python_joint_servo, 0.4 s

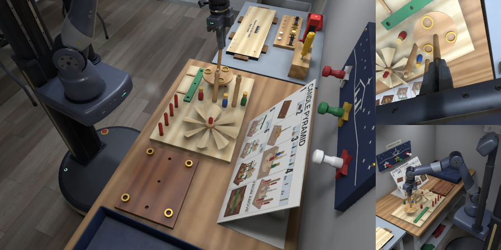R joints -41 36 67 -7 70 44, 484 335 222, 17 -1 -98, 1 100 0, 6. Torso joints 479. Base. Camera 811 -456 774, -33 55 -77, 86 51 0
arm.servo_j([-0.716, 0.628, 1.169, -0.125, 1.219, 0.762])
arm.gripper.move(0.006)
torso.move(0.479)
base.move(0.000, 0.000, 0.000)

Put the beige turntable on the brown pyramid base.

arm.servo_j([-0.720, 0.597, 1.199, -0.125, 1.221, 0.765])
arm.gripper.move(0.000)
